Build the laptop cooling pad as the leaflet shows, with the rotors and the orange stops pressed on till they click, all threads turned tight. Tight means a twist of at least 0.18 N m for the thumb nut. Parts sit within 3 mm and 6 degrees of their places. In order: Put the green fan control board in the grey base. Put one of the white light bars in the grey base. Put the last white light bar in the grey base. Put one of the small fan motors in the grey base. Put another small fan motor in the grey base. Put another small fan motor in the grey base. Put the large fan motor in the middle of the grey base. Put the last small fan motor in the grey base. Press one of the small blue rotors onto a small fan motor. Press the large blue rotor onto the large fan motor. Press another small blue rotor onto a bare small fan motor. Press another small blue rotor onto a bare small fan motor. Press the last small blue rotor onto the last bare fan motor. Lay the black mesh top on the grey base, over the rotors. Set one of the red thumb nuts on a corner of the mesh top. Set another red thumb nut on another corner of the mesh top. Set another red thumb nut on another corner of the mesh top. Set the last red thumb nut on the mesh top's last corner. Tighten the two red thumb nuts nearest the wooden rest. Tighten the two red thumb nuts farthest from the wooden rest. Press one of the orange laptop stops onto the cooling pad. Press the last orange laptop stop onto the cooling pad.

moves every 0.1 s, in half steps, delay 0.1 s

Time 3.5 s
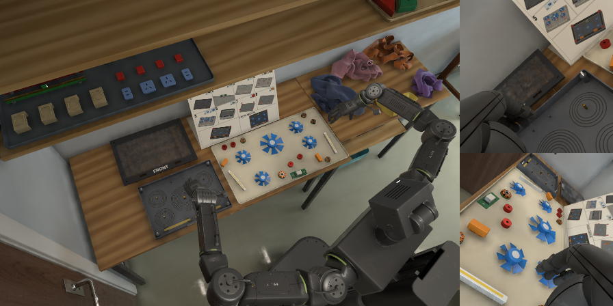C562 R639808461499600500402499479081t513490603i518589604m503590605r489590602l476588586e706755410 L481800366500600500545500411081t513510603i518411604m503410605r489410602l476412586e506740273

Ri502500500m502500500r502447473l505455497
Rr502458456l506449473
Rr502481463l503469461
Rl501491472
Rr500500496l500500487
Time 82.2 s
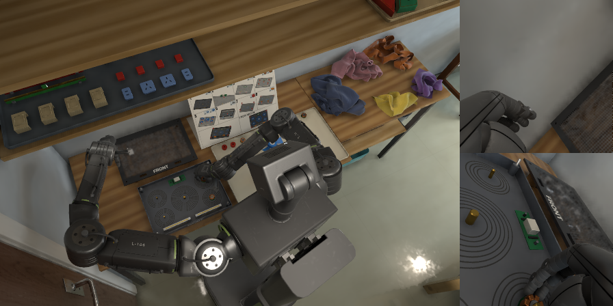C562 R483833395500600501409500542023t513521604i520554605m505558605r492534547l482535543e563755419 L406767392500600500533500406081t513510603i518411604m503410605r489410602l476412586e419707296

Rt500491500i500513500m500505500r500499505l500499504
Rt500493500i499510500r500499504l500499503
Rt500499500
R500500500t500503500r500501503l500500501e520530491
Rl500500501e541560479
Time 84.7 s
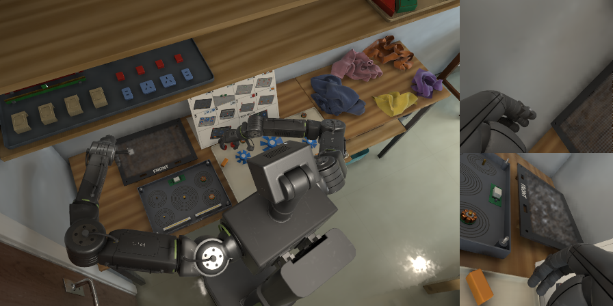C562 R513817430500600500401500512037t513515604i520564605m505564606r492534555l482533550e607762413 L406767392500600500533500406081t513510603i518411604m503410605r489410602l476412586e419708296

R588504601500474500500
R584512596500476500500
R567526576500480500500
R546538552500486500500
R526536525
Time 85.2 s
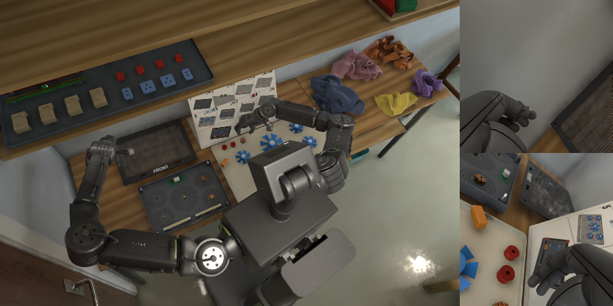C562 R530820450500600500400500495037t513515604i520564605m505564606r492534555l482533550e613755414 L406767392500600500533500406081t513510603i518411604m503410605r489410602l476412586e419708296

R512522509
hold
hold
hold
R498502494500496500500
R492506490500490500500
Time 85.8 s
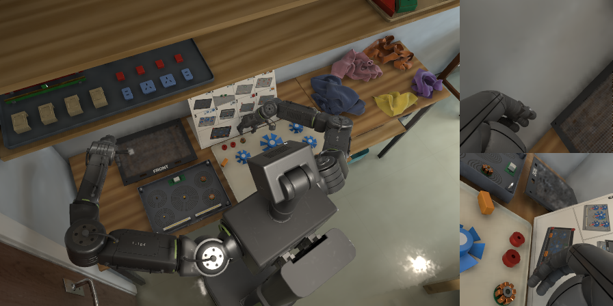C562 R532824452500600500400500493037t513515604i520564605m505564606r492534555l482533550e612757414 L406767392500600500533500406081t513510603i518411604m503410605r489410602l476412586e419708296

R488512483500484500500
R484518478502480499500
R483528476502478499500
R484536478502478499500
R488540483500484500500
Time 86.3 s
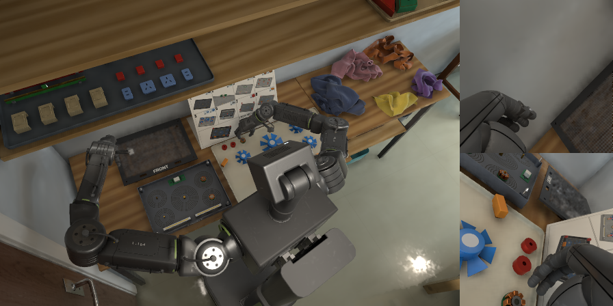C562 R529828448500600500402500480037t513515604i520564605m505564606r492534555l482533550e609759414 L406767392500600500533500406081t513510603i518411604m503410605r489410602l476412586e419708296

R495536491
R501524496
hold
hold
hold
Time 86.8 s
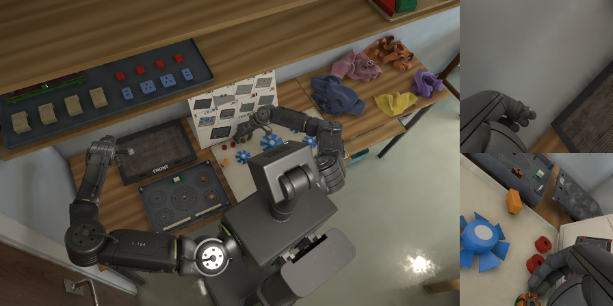C562 R528834447500600500403500475037t513515604i520564605m505564606r492534555l482533550e605763413 L406767392500600500533500406081t513510603i518411604m503410605r489410602l476412586e419708296

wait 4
R502498499
hold
hold
Rt500505500i500496500m500494499
hold
Rt500505500i500496500m500495500
Rt500504500i500496500m500496500
Rt500504500i500496500m500496500
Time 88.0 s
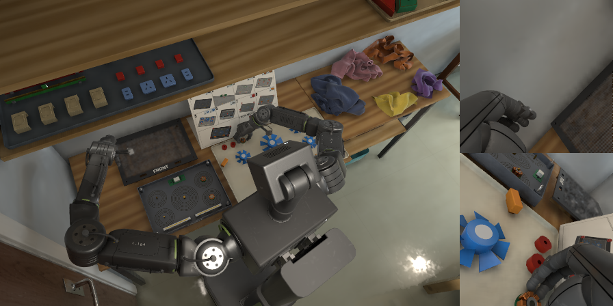C562 R528834447500600500403500475027t513520604i520560605m505558605r492534555l482533550e605763413 L406767392500600500533500406081t513510603i518411604m503410605r489410602l476412586e419708296

Rt500504500i500496500m500495500
Rt500504500i500496500m500495500
Rt500499500i500496500m500501500
Rt500502499i500501500m500499499
Rt500508498i500499499m500497498r500500499l500500499
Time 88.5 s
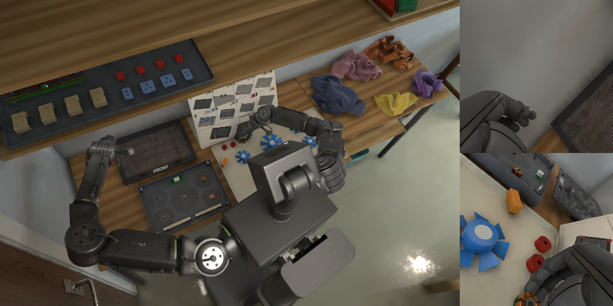C562 R528834447500600500403500475022t513521605i520555605m505555605r492534555l482533550e605763413 L406767392500600500533500406081t513510603i518411604m503410605r489410602l476412586e419708296

Rt501510498m500495499r500500497l500500498
Rt500506499m500496500
R501486497i499497500m500496499l500500498e500488506
R501466497r500500498l500500498
R495438491r500500498
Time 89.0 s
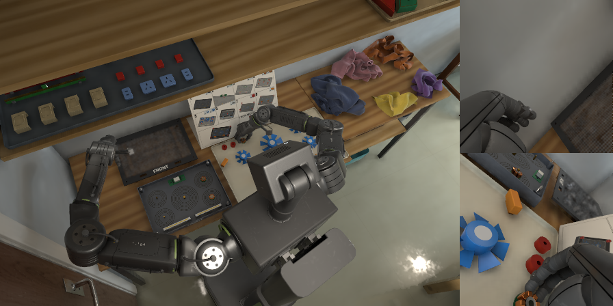C562 R528833447500600500403500475019t513523604i520556605m505554606r492534552l482533548e605763413 L406767392500600500533500406081t513510603i518411604m503410605r489410602l476412586e419708296

R481412475t501506498r500500498l500500498
R459412451500502500500t501507498i500497499r500501498
R438436424500504500500t501508498l501501498
R420466403m500496498r500501498
R409486392498504501500t500508498l500501498
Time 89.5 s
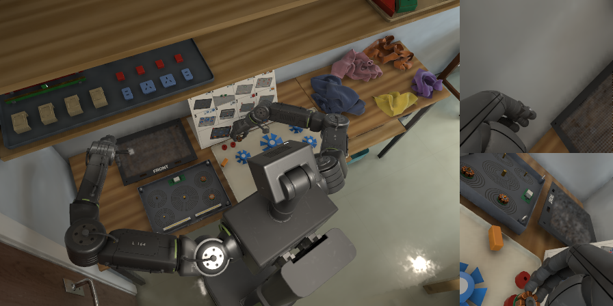C562 R521818438501600501403501477019t513523604i520555605m505554605r492534549l482534545e609757416 L406767392500600500533500406081t513510603i518411604m503410605r489410602l476412586e419707296

R406494389498504501500i499496499
R406496389499506503500r499501499e437530503
R406498389501506502500
R406498389501506502500
R408498388
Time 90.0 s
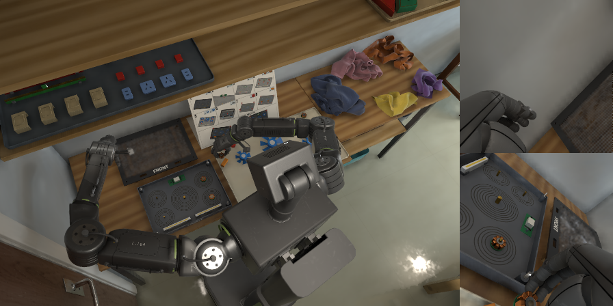C562 R501817416501600500402501480019t513523604i520555605m505554605r491535548l482534543e598762416 L406767392500600500533500406081t513510603i518411604m503410605r489410602l476412586e419707296

R408498388498506501500
R408498388
R406498389501506502500
R407498391501506502500
R408498388501506502500
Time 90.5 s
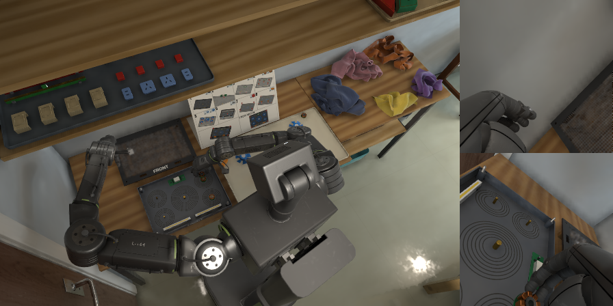C562 R480817392501600500401501484019t513523604i520555605m505554605r491535548l482534543e578772412 L406767392500600500533500406081t513510603i518411604m503410605r489410602l476412586e419707296

R409498390
R409496390501504502500
R409498390501506502500e392512434
R409498390
R412508393501506502500e395492431
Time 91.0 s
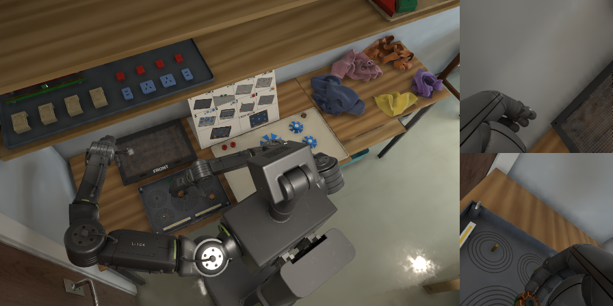C562 R459817369501600500401501488019t513523604i520555605m505554605r491535548l482534543e555778400 L406767392500600500533500406081t513510603i518411604m503410605r489410602l476412586e419707296

R418526397e398476438
R436544419501504502500e419472450
R462556452
R485552482
R499534496
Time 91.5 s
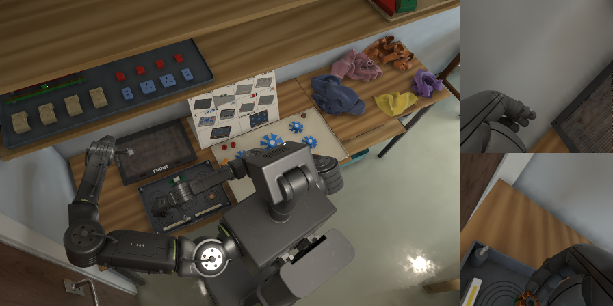C562 R444825352501600500400501491019t513523604i520555605m505554605r491535548l482534543e536774387 L405767391500600500533500406081t513510603i518411604m503410605r489410602l476412586e419707296

hold
hold
hold
hold
hold
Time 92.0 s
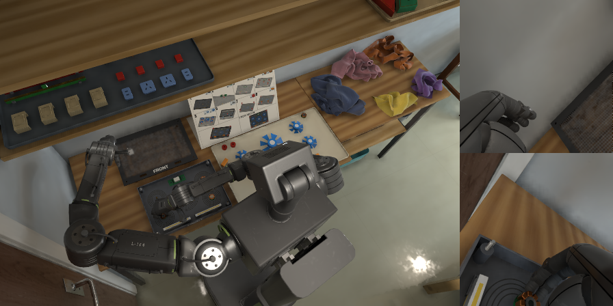C562 R444828352500600500400500491019t513523604i520555605m505554605r491535548l482534543e536775385 L406767392500600500533500406081t513510603i518411604m503410605r489410602l476412586e419707296

hold
R504498501
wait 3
R503502503
R503504503
R503506503498500501500
R503506501
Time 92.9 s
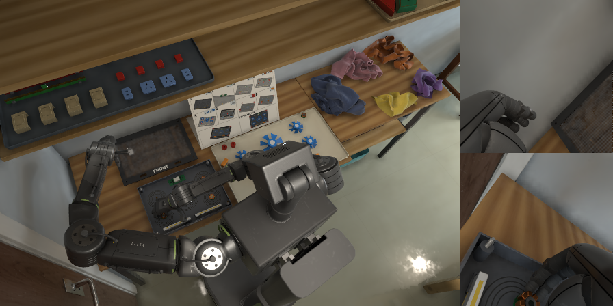C562 R444828352500600500400500491019t513523604i520555605m505554605r491535548l482534543e536775386 L406767392500600500533500406081t513510603i518411604m503410605r489410602l476412586e419707296

R504510499
R504514499
R504518499
R503518501
R502516499
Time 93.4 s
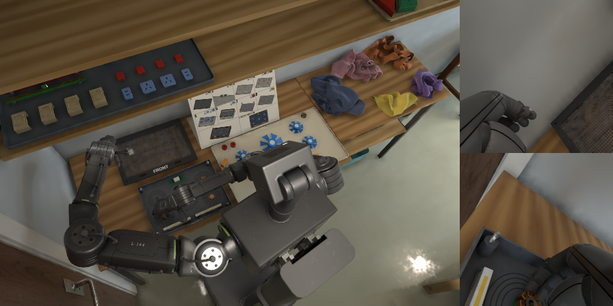C562 R445831352500600499400500491019t513523604i520555605m505554605r491535548l482534543e536776385 L406767392500600500533500406081t513510603i518411604m503410605r489410602l476412586e419707296

R502512499
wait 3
Rt500504499i500498499m500498499
Rt500499500i500499500m500499500
Ri500501500m500501500
Rt500499500i500502500m500502500
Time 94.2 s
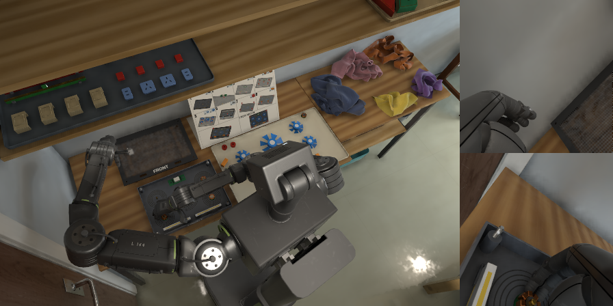C562 R444833352500600499400500491021t513522604i520556605m506554605r491535548l482534543e536777384 L406767392500600500533500406081t513510603i518411604m503410605r489410602l476412586e419707296

Rt500498500i500503500m500503500
Rt500497500i500503500m500503500
Rt500494500i500505500m500506500r500500501l500500501
Rt500493500r500497503l500499504
Rt500493500r500499505
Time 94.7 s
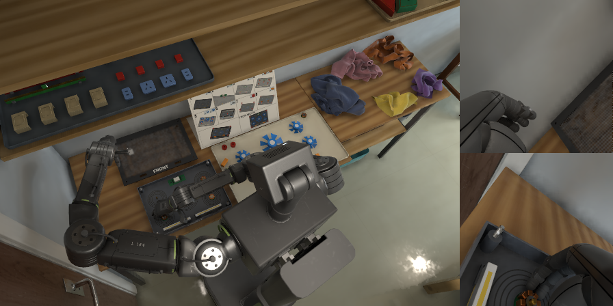C562 R445833352500600499400500491030t513518604i520561605m506560605r491535548l482534544e536777384 L406767392500600500533500406081t513510603i518411604m503410605r489410602l476412586e419707296

Rl500499502
R502488499r500500503l500500501
R502468499t500501500r500500502l500500501
R512440504500498500500t500503500r500500502
R530414513500494500500r500500502l501500501e513474555
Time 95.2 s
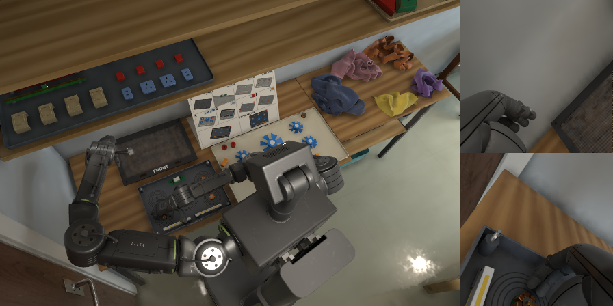C562 R445831352500600499400500491036t513513604i520562605m506562605r491534554l481533548e536777384 L406767392500600500533500406081t513510603i518411604m503410605r489410602l476412586e419707296

R559414528500488500500l501500501e533468582
R589438541500482500500l501500501e563474595
R614466553499478498500l500500501e588482594
R626486558499476498500l500500501e605484588
R631494560499474498500
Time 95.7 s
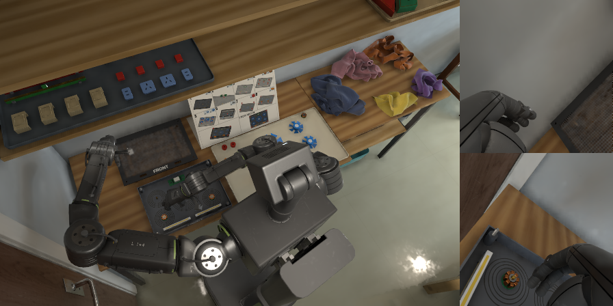C562 R460817359499600500402499480034t513516604i520562605m506562605r491534555l482533549e546772400 L406767392500600500533500406081t513510603i518411604m503410605r489410602l476412586e419708296

R631498558499474498500
R631500560499474498500
R631500560499474498500
R631500560499474498500
R631500560499474498500
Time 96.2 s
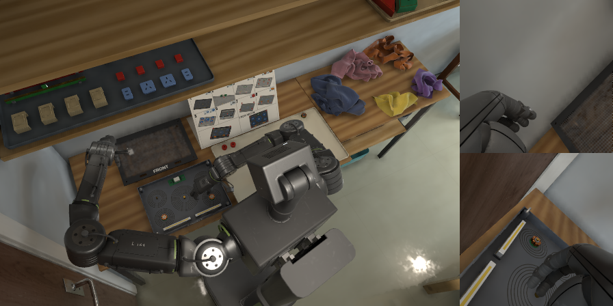C562 R487817372499600500407499462034t513516604i520562605m506562605r491534555l482533550e572767415 L406767392500600500533500406081t513510603i518411604m503410605r489410602l476412586e419708296

R631500560499474498500
R629500561499474498500e618428522
R629500561499474498500
R629498561499476498500
R629498561499476498500
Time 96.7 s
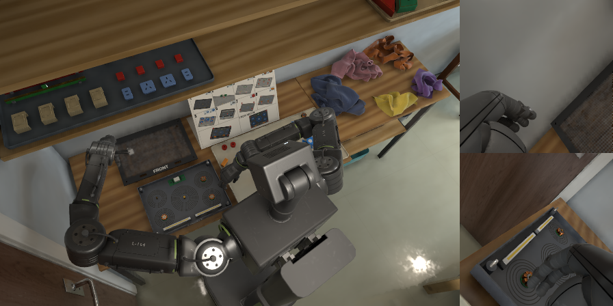C562 R514817385500600500416500446034t513516604i520562605m506562605r491534555l482533550e598754420 L406767392500600500533500406081t513510603i518411604m503410605r489410602l476412586e419707296

R629500561499474498500
R629500561499474498500
R629500561499474498500
R629500561500474500500
R629500561500474500500
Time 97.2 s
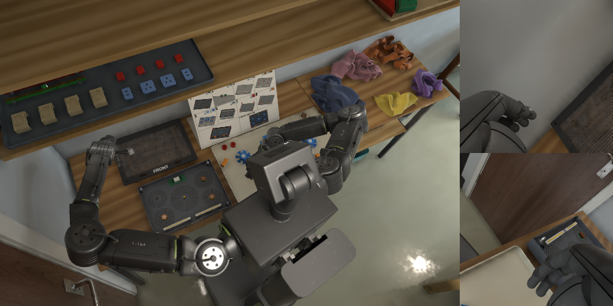C562 R541817397500600500428500431034t513516604i520562605m506562605r491534555l482533550e621742415 L406767392500600500533500406081t513510603i518411604m503410605r489410602l476412586e419707296

R627504560500474500500
R626512558499476498500
R606524550499480498500
R576538535501486497500
R543540519
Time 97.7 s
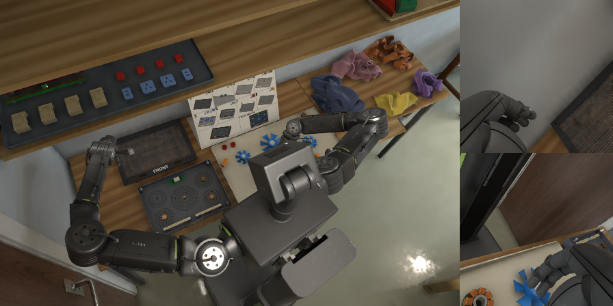C562 R566820409499600500440499420034t513516604i520562605m506562605r491534555l482533550e634734407 L406767392500600500533500406081t513510603i518411604m503410605r489410602l476412586e419707296

R520526508501496497500
hold
hold
hold
hold
R502500499
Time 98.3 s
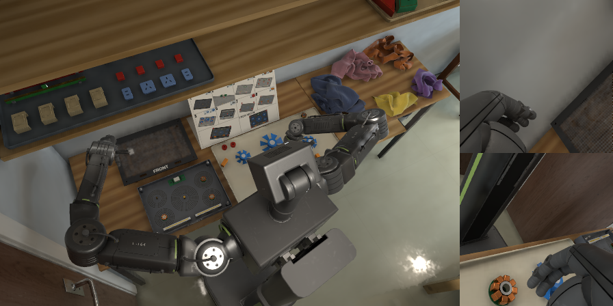C562 R570824411501600500442500418034t513516604i520562605m506562605r491534555l482533550e634735407 L406767392500600500533500406081t513510603i518411604m503410605r489410602l476412586e419707296

R502504493501498502500t500495500i500506500m500506500
R506510481501496502500
R508520468501494502500
R513534457500492500500
R511542460
R508544474498496501500
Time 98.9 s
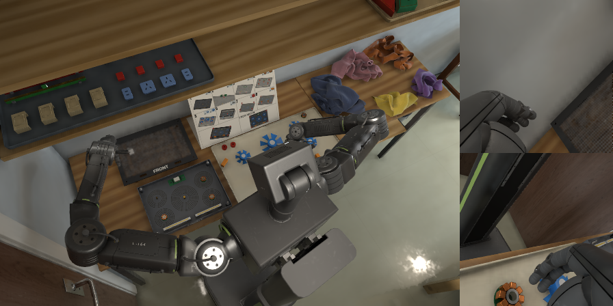C562 R571827407500600500445500416044t513511604i520568605m506568605r491534555l482533550e634736406 L406767392500600500533500406081t513510603i518411604m503410605r489410602l476412586e419707296

R504536488
hold
hold
hold
hold
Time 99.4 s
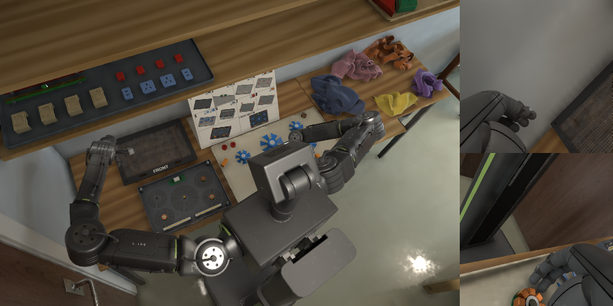C562 R572834403500600499446499416045t513511604i520568605m506568605r491534555l482533550e633739407 L406767392500600500533500406081t513510603i518411604m503410605r489410602l476412586e419707296

hold
hold
R497498499
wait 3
Rt500503500i500497500m500498500
Rt500505500i500495500m500495500
Ri500495500
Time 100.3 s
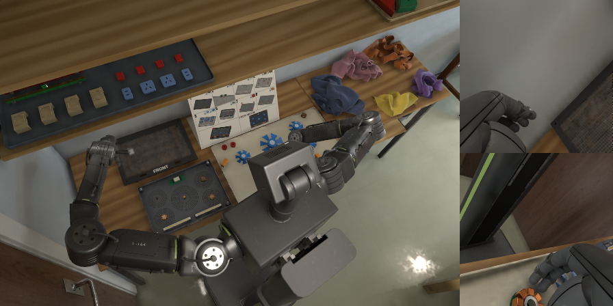C562 R572834403500600499446499416044t513511604i520568605m506568605r491534555l482533550e632739407 L406767392500600500533500406081t513510603i518411604m503410605r489410602l476412586e419707296

Rt500504500i500495500m500496500
Rt500503500i500496500m500496500
Rt500503500i500496500m500496500
Rt500503500i500496500m500496500
Rt500499500i500496500m500496500
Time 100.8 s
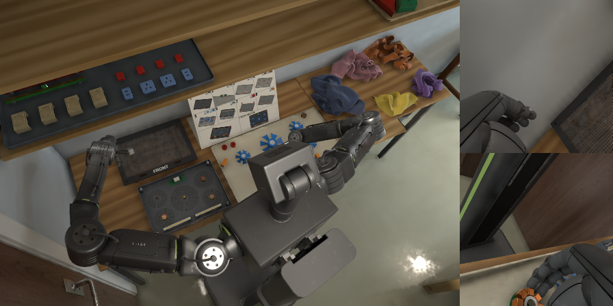C562 R572834403500600499446499416031t513517604i520560605m506560605r491534555l482533550e632739407 L406767392500600500533500406081t513510603i518411604m503410605r489410602l476412586e419707296

Rt500502500i499500500m500499500
Rt500507499i500499499m500499499r500500498l500500499
R501496497t501511498i500498499m500498499l501500498
R501478497t501509499r500500497
R497454497i499496500m499495499l501500498
R481426494r500500498l500500498
